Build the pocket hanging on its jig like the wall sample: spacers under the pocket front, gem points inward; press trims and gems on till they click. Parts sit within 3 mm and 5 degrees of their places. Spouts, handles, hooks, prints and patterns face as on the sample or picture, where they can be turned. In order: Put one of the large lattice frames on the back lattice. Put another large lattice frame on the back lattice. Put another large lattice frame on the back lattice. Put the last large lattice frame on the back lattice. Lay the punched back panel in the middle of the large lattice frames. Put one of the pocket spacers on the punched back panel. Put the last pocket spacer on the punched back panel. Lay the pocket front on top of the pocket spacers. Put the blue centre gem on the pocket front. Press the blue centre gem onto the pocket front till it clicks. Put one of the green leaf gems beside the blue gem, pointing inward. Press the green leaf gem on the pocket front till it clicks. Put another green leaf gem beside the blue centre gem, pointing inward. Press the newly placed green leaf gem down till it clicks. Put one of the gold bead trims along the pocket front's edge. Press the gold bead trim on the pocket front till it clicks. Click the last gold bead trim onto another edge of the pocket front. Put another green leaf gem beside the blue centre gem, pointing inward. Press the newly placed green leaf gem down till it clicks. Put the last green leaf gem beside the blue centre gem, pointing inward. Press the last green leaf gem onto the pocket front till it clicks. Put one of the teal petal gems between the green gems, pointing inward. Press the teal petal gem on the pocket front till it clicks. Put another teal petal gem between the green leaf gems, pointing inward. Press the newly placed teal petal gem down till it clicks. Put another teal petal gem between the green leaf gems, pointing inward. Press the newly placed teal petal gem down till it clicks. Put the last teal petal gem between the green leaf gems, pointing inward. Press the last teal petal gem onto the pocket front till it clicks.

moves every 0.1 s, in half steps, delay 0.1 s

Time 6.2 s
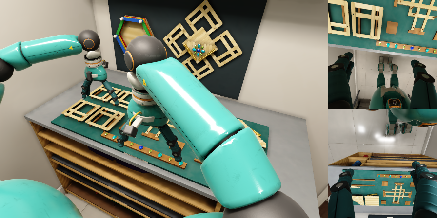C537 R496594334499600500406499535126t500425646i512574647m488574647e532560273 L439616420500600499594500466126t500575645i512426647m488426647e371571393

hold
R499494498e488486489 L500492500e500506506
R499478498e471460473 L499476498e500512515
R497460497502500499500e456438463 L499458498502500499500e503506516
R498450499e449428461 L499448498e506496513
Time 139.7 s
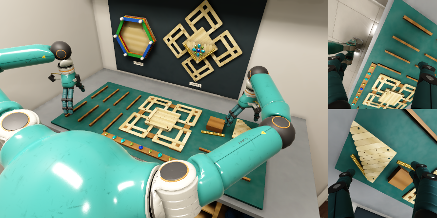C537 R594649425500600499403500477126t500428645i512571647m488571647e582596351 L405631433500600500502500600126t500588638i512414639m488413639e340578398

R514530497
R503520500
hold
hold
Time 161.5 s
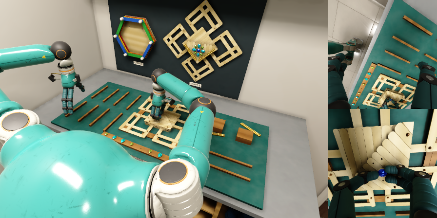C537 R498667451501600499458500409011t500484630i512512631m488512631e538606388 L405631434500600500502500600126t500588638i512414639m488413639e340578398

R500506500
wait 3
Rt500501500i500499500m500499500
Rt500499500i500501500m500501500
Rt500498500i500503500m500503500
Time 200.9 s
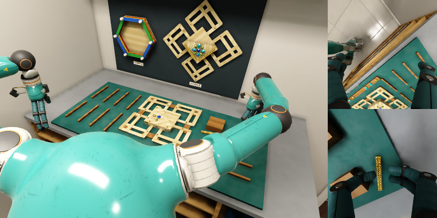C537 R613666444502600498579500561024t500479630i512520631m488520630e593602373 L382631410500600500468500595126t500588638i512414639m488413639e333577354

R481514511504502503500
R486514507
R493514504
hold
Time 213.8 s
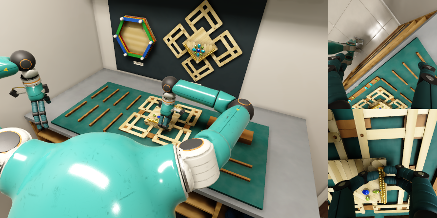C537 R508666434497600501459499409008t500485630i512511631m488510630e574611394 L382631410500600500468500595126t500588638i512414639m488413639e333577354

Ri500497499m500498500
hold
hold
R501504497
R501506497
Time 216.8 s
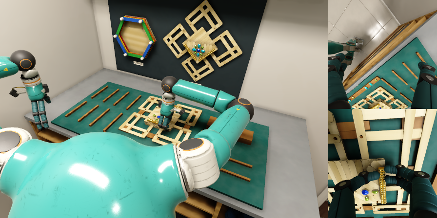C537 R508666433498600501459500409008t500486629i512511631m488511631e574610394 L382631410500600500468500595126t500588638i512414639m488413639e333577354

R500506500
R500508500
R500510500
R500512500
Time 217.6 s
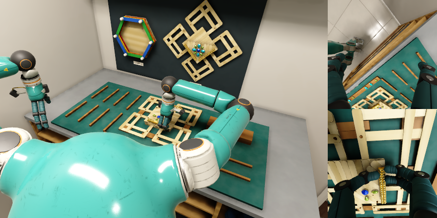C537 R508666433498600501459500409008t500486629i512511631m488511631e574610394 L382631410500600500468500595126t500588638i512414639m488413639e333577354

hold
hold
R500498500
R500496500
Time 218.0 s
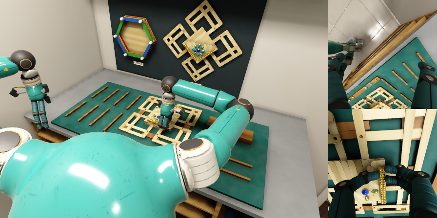C537 R508666433498600501459500409008t500486629i512511631m488511631e574610394 L382631410500600500468500595126t500588638i512414639m488413639e333577354

R500496500
hold
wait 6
R502500499
R502502499499500498500
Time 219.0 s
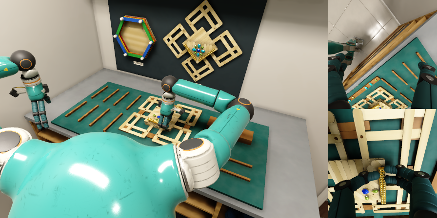C537 R508665433498600501459500409008t500486629i512511631m488511631e574610394 L382631410500600500468500595126t500588638i512414639m488413639e333577354

R502504499
R500504500
R500506500
R500506500
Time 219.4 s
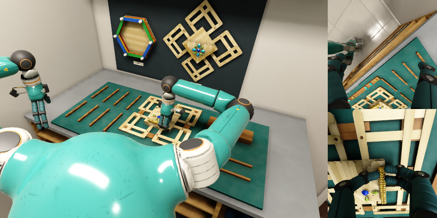C537 R508666432499600500459500409008t500486629i512511631m488511631e574610394 L382631410500600500468500595126t500588638i512414639m488413639e333577354

R500508500
R500510500
R498508501
R500500500t500504498i500498500
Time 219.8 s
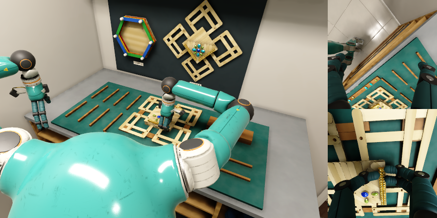C537 R508667432499600500459500409008t500486629i512511631m488511630e574611394 L382631410500600500468500595126t500588638i512414639m488413639e333577354

hold
hold
hold
hold
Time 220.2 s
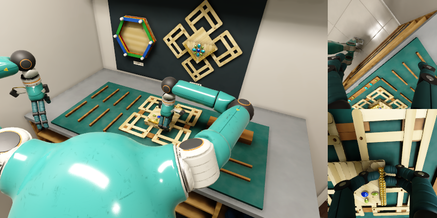C537 R508667432499600500459500409008t500486629i512511631m488511630e574611394 L382631410500600500468500595126t500588638i512414639m488413639e333577354

hold
R498502501499500498500
R498502501498500496500
R496502502498500496500
R496502502498498496500
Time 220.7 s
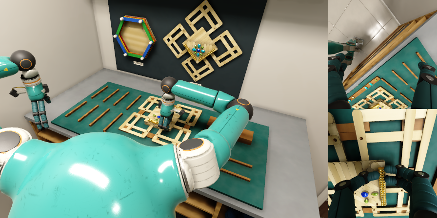C537 R508667432500600500459500409008t500486629i512511631m488511630e573611395 L382631410500600500468500595126t500588638i512414639m488413639e333577354

hold
R498502501499500498500t500503499i500499500m500496498
Rt500501500m500499499
Rt500499500i500501500m500501500
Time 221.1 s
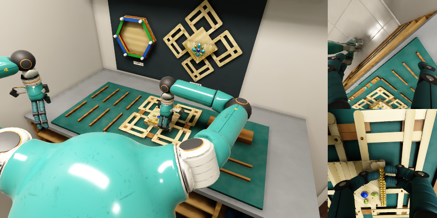C537 R508667432502600499459500409008t500486629i512511631m488511630e572611396 L382631410500600500468500595126t500588638i512414639m488413639e333577354

Rt500498500i500502500m500502500
Rt500496500i500504500m500504500
Rt500495500i500505500m500505500
Rt500495500i500507500m500507500
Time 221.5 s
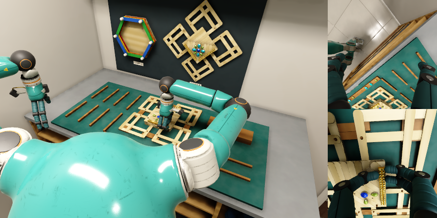C537 R508667432502600499459500409011t500484629i512513631m488513630e572611396 L382631410500600500468500595126t500588638i512414639m488413639e333577354

R500498500
hold
hold
hold
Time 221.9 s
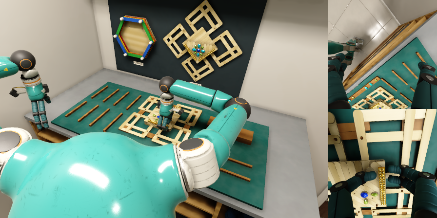C537 R508667432502600499459500409022t500480629i512519631m488519630e572611396 L382631410500600500468500595126t500588638i512414639m488413639e333577354

hold
R498492501
R494484501
R478486500495500503500
R461492501487500506500
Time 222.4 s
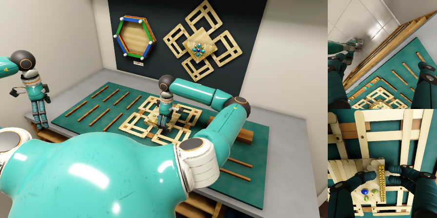C537 R507665433502600498459499409023t500479629i512520631m488519630e571610396 L382631410500600500468500595126t500588638i512414639m488413639e333577354

R453498503484500508500
R453500503486500507500
R465506502489500505500
R480510501
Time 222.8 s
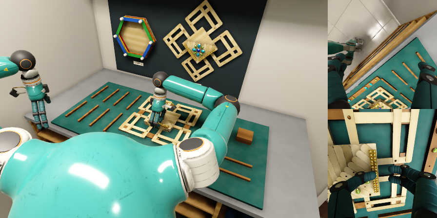C537 R498664433497599489459489409023t500479629i512520631m488520630e564612401 L382631410500600500468500595126t500588638i512414639m488413639e333577354

hold
hold
hold
R500504500
R500508500
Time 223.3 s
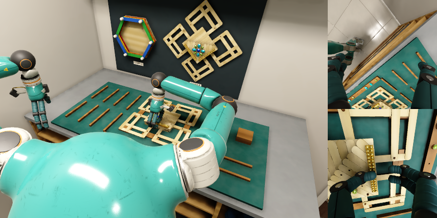C537 R496665433496599486459486410023t500479629i512520631m488520630e562613402 L382631410500600500468500595126t500588638i512414639m488413639e333577354

R500512500
R500516500497500499500
R499518498t500499502
R500522496t500498504
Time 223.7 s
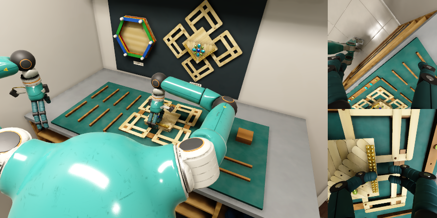C537 R496666433496599487459487410022t500480627i512520631m488520630e561613402 L382631410500600500468500595126t500588638i512414639m488413639e333577354

R500524496498500501500
R500528496t500497506
R499532494t500495507
R498536492t500494508
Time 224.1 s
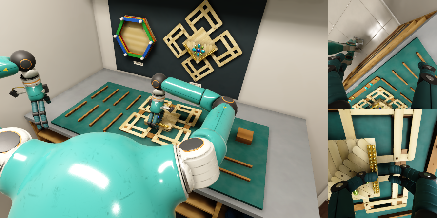C537 R496667434496599488459488410020t500483625i512520631m488520630e562614401 L382631410500600500468500595126t500588638i512414639m488413639e333577354

R499502503500500500500t500493509
Rt500492510
Rt500492509
Rt500492507
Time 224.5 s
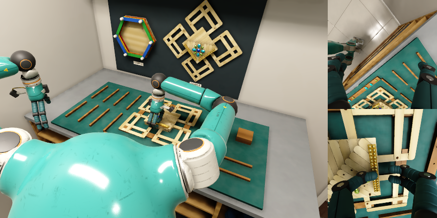C537 R496666434497599490459489410020t500482629i512520631m488520630e562613401 L382631410500600500468500595126t500588638i512414639m488413639e333577354

Rt500491506
hold
Rt500490505
R501506502
R501498502t500489505
R508484503498508501500
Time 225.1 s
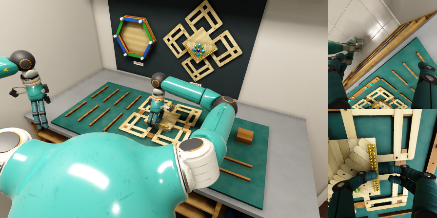C537 R496666434497599489459489410022t500480630i512520631m488520630e562613402 L382631410500600500468500595126t500588638i512414639m488413639e333577354

R521470501498520501500
R544470499498536501500t500501498
R576484501498554501500t500506495
R596498500496568502500t500507495
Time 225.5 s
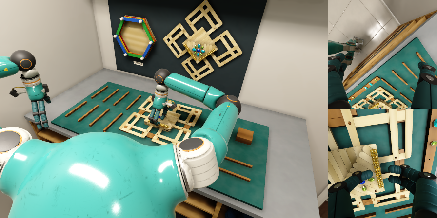C537 R501661434495599489446488417031t500471634i512520631m488520630e566611399 L382631410500600500468500595126t500588638i512414639m488413639e333577354

R598500501496576502500
R594500501499578503500 L500502500
R589500499499578503500e561478439
R591502500499580503500t500501500e556474437
